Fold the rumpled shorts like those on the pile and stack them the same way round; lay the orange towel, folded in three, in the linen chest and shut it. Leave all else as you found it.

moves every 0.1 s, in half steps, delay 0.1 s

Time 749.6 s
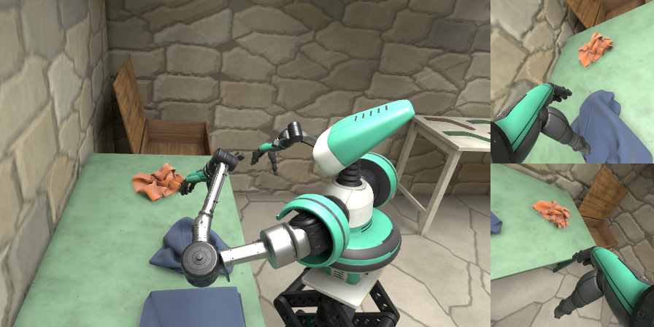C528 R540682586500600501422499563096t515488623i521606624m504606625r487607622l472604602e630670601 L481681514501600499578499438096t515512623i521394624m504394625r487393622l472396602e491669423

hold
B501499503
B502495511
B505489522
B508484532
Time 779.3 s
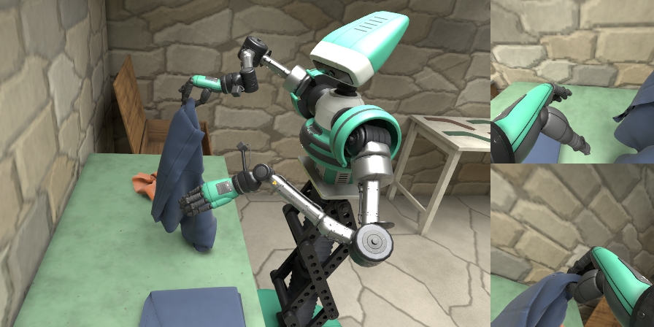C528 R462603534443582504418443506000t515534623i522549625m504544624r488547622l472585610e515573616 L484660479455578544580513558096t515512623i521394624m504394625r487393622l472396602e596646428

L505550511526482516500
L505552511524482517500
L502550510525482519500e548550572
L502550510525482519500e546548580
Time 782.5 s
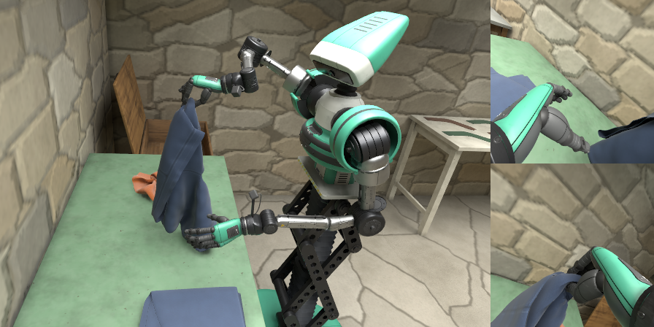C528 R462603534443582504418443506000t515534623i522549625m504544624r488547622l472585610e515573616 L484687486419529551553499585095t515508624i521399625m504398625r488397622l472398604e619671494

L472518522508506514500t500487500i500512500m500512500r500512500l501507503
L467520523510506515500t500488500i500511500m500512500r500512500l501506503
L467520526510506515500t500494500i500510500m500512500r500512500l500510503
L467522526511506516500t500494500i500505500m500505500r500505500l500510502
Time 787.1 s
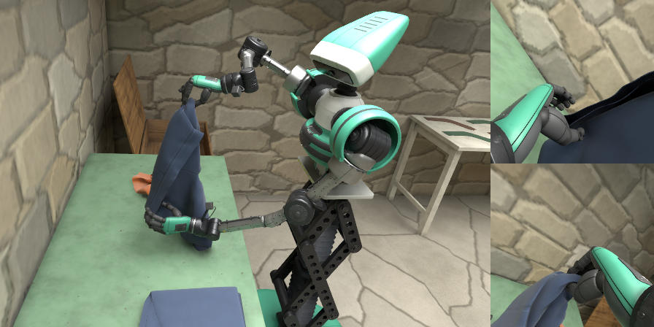C528 R462603534443582504418443506000t515534623i522549625m504544624r488547622l472585610e515572616 L442699519424488564564501577052t515487624i521420625m504420625r488419622l473417609e563664491

hold
hold
hold
hold
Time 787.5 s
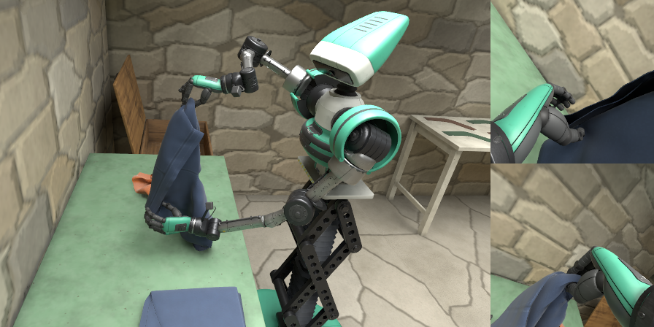C528 R462603534443582504418443506000t515534623i522549625m504544624r488547622l472585610e515572616 L442699519424488564564501577052t515487624i521420625m504420625r488419622l473417609e563664491

hold
hold
hold
hold
hold
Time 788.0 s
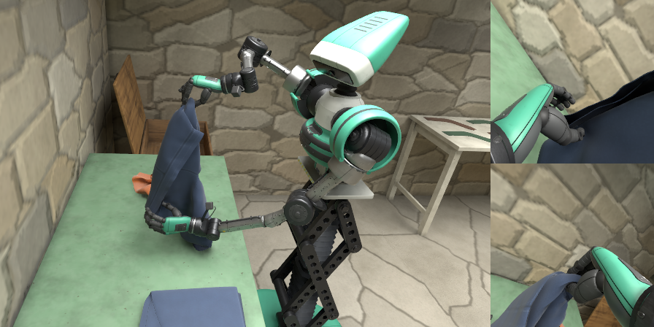C528 R462603534443582504418443506000t515534623i522549625m504544624r488547622l472585610e515572616 L442699519424488564564501577052t515487624i521420625m504420625r488419622l473417609e563664491

hold
hold
hold
hold
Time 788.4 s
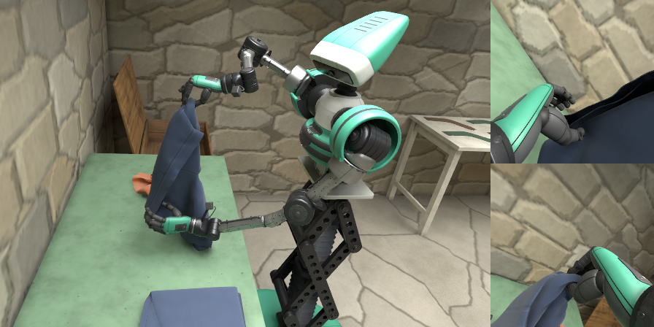C528 R462603534443582504418443506000t515534623i522549625m504544624r488547622l472585610e515572616 L442699519424488564564501577052t515487624i521420625m504420625r488419622l473417609e563664491

hold
hold
hold
L497500502t500498500i500502500m500502500r500502500l500502500
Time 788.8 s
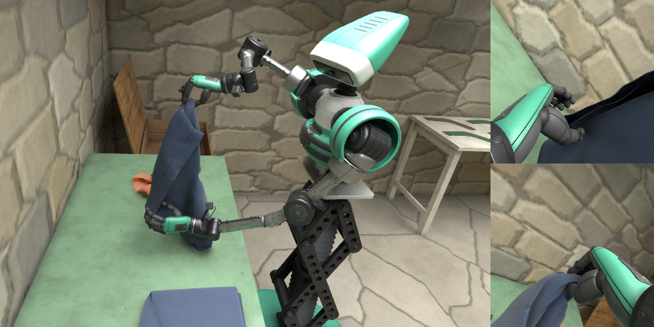C528 R462603534443582504418443506000t515534623i522549625m504544624r488547622l472585610e515572616 L442699519424488564564501577052t515487624i521420625m504420625r488419622l473417609e563664491

L493500505t500495500i500505500m500505500r500505500l500505500
L492498506m500505500r500505500
L492498506t500495500i500505500m500505500r500505500l500505500
L492500506t500496500i500505500m500505500r500505500l500505500e480488499
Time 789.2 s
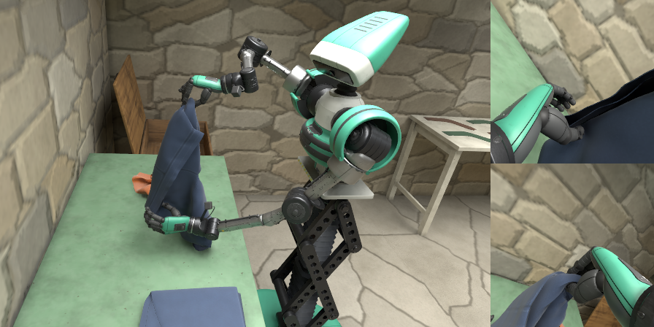C528 R462603534443582504418443506000t515534623i522549625m504544624r488547622l472585610e515572616 L441699520424488564564501577045t515483624i521424625m504424625r488423622l472421609e561663492

L492500506t500496500i500505500m500505500r500505500l500505500e479486498
L492500503500500500500t500496500i500505500m500505500r500505500l500505500e481486501
L493498505t500496500i500505500m500505500r500505500l500505500
Lt500496500i500505500m500505500r500505500l500505500
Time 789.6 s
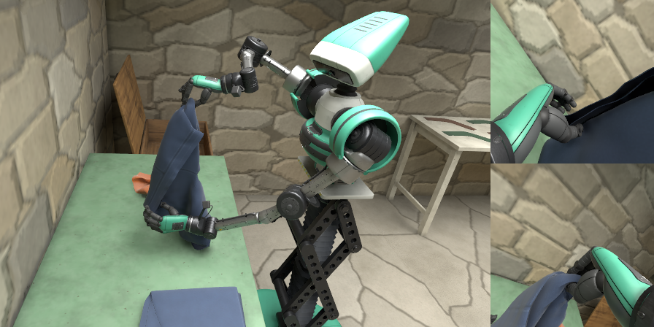C528 R462603534443582504418443506000t515534623i522549625m504544624r488547622l472585610e515573616 L439699521424488564564500577033t515478624i521430625m504430625r488430622l472427609e556660493

L498498501t500496500i500505500m500505500r500505500l500505500
Lt499496500i500505500m500505500r500505500l500505500
Lt499495500i500505500m500505500r500505500l500505500
Lt500495500i500505500m500505500r500505500l500505500
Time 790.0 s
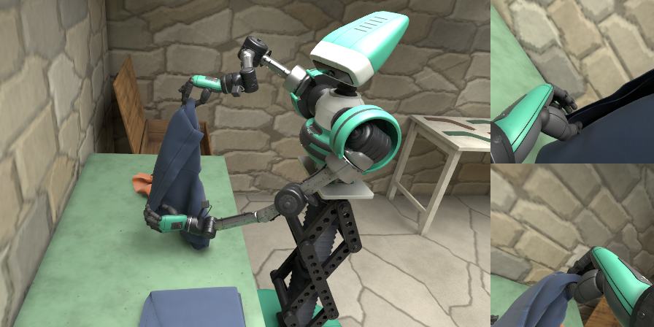C528 R462603534443582504418443506000t515534623i522549625m504544624r488547622l472585610e515573616 L438699521424488564564500577024t515474624i521436625m504436625r488435622l472433609e555659493

Lt500495500i500505500m500505500r500505500l500505500
Lt500495500i500505500m500505500r500505500l500505500
Lt500495500i500505500m500505500r500505500l500505500
Lt500495500i500505500m500505500r500505500l500505500
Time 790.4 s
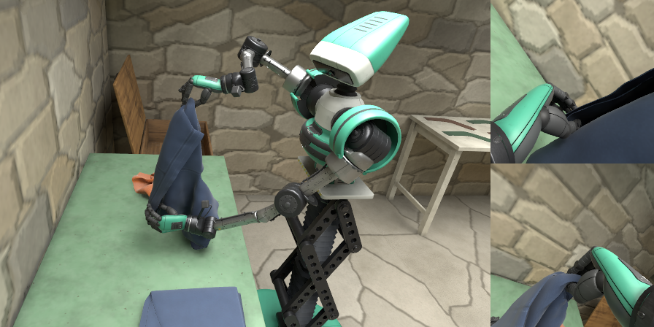C528 R462603534443582504418443506000t515534623i522549625m504544624r488547622l472585610e515573616 L438699521424488564564500577012t515468625i521442625m504442626r488441622l472439609e555659493

Lt500495500i500506500m500506500r500505500l501506500
Lt500495500i500506500m500506500r500505500l501506500
Lt500494500i500506499m500506500r500506500l500506500
Lt500493499i500506498m500505499r500506500l500505500
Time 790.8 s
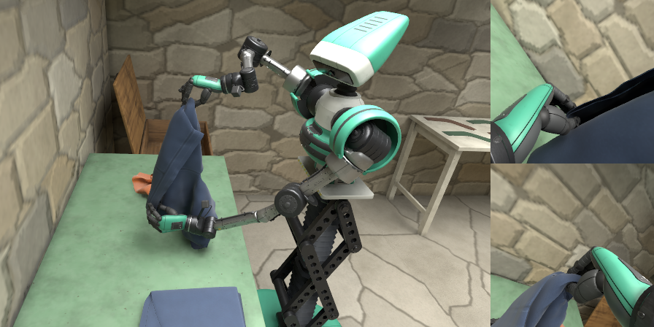C528 R462603534443582504418443506000t515534623i522549625m504544624r488547622l472585610e515573616 L438699521424488564564500577002t515464625i521447626m504448626r488447622l472446609e555659493

Li500504499m500502499
Lt501480493i499511496m500506497
Lt504467485i498519492m501510495
Lt505457477i497525488m501513493
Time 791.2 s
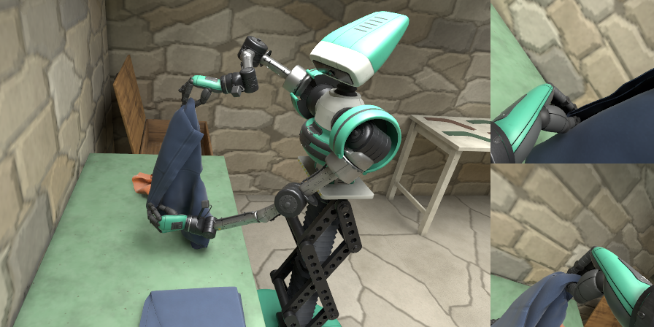C528 R462603534443582504418443506000t515534623i522549625m504544624r488547622l472585610e515573616 L438699521424488564564500577000t515464626i522448626m504450626r488453622l472451609e555659493

hold
hold
hold
hold
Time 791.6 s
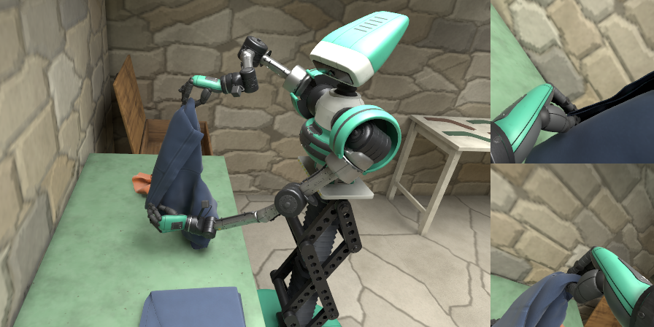C528 R462603534443582504418443506000t515534623i522549625m504544624r488547622l472585610e515573616 L438699521424488564564500577000t516463626i521449626m507451626r488453622l472451609e555659493

hold
hold
hold
hold
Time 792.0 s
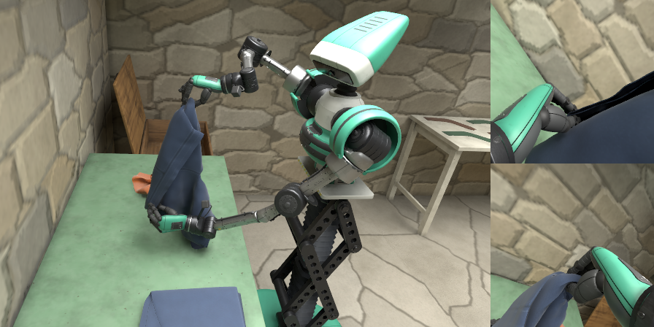C528 R462603534443582504418443506000t515534623i522549625m504544624r488547622l472585610e515573616 L438699521424488564564500577000t516463626i521449626m507451626r488453622l472451609e555659493

hold
hold
hold
hold
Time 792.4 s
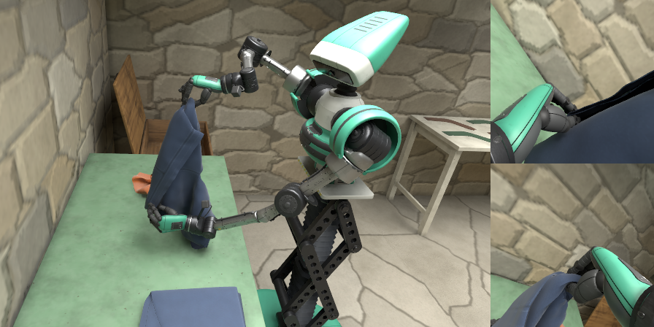C528 R462603534443582504418443506000t515534623i522549625m504544624r488547622l472585610e515573616 L438699521424488564564500577000t516463626i521449626m507451626r488453622l472451609e555659493

hold
hold
hold
hold
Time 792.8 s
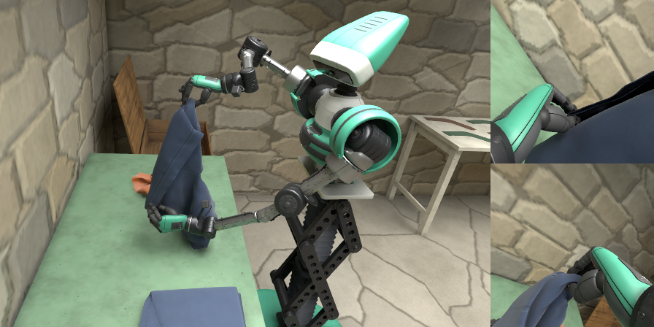C528 R462603534443582504418443506000t515534623i522549625m504544624r488547622l472585610e515573616 L438699521424488564564500577000t516463626i521449626m507451626r488453622l472451609e555659493

hold
hold
hold
hold
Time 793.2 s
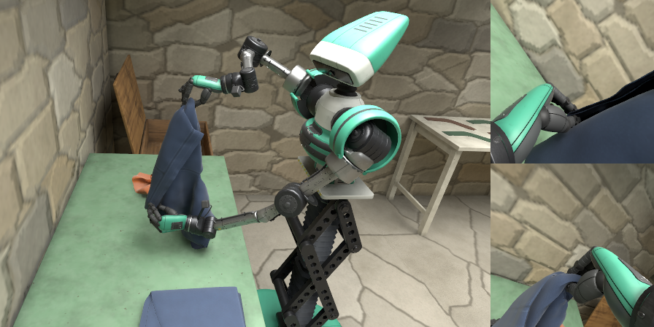C528 R462603534443582504418443506000t515534623i522549625m504544624r488547622l472585610e515573616 L438699521424488564564500577000t516463626i521449626m507451626r488453622l472451609e555659493

hold
hold
hold
hold
